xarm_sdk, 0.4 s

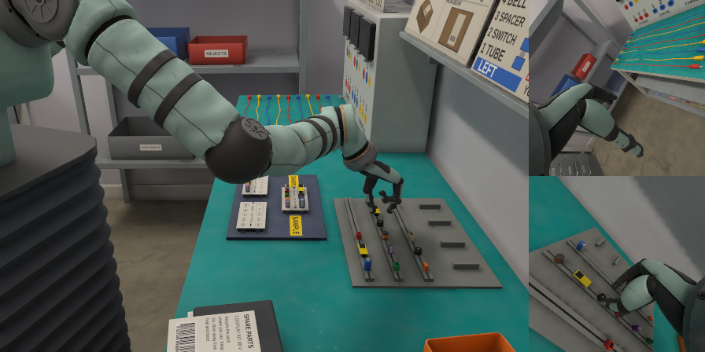R 357 -635 54, 0 0 -100, 36 -93 0, 11, tips 12 23 105, 13 56 106, 5 36 63. L 554 82 255, 0 0 -100, -100 0 0, 81, tips 13 10 103, 18 -89 104, 3 -89 105. Base. Camera -493 -743 511, 84 35 -42, 38 -92 -2
right.set_servo_cartesian([357.3, -635.0, 54.0, -179.7, -0.1, 20.8])
right.set_gripper_position(118)
right.move_thumb(12.1, 22.5, 104.6)
right.move_index(13.1, 56.2, 105.6)
right.move_middle(4.8, 36.5, 62.5)
left.set_servo_cartesian([554.3, 82.1, 255.3, 179.8, 0.1, -90.0])
left.set_gripper_position(850)
left.move_thumb(12.7, 10.3, 103.3)
left.move_index(17.8, -89.0, 104.3)
left.move_middle(3.4, -89.5, 105.3)
base.move(0.0, 0.0, 0.0)

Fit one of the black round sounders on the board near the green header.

right.set_servo_cartesian([357.2, -634.8, 50.9, -179.9, -0.1, 20.8])
right.set_gripper_position(119)
right.move_thumb(12.2, 22.4, 104.6)
right.move_index(12.2, 56.4, 105.5)
right.move_middle(5.2, 36.4, 62.2)
left.set_servo_cartesian([554.1, 82.0, 255.5, 179.9, 0.1, -90.0])
base.move(0.1, 0.0, 0.0)
